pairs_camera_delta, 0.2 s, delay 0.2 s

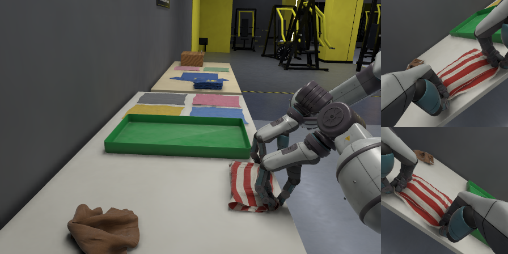R 244 124 1031, -5 95 31, -100 -5 0, 1, tips 21 45 153, 30 65 156, 6 67 153. L 221 184 851, -5 94 33, 99 10 -13, 1, tips 21 -45 152, 30 -67 155, 6 -67 153. Base. Camera 465, 2 -95 -32

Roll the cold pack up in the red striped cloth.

R: position x=+3 y=+1 z=-1 grip=+28 thumb thumb_x=+0 thumb_y=-11 thumb_z=+0 index index_x=+0 index_y=+21 index_z=-2 middle middle_x=+0 middle_y=+15 middle_z=+1 | L: position x=+3 y=+1 z=+0 rotation rx=-0.1 ry=+0.0 rz=-0.1 grip=+28 thumb thumb_x=+1 thumb_y=+11 thumb_z=+1 index index_x=+0 index_y=-21 index_z=-1 middle middle_x=+0 middle_y=-14 middle_z=+2 | base forward=+0 left=+0 turn_left=+0.0
